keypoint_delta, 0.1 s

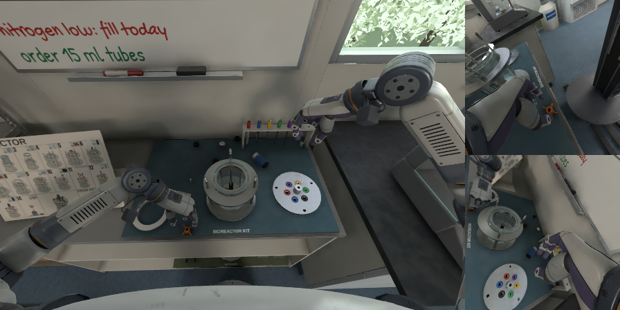R 204 344 350, 0 100 1, -77 0 63, 25, tips 15 27 124, 24 67 125, 6 67 125, -10 40 66, -22 39 60. L -156 592 198, 0 97 -26, -100 0 -1, 22, tips 15 -21 124, 15 -72 126, 7 -44 74, -10 -40 66, -22 -39 59. Base. Head 0 50. Camera 1438, 0 77 64, 100 0 0

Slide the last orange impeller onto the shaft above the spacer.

Rt500500500i500500500m500501500r500500500l501500499 L500509500t500501500i500500500m500500499r500500500l500500500 B500500500
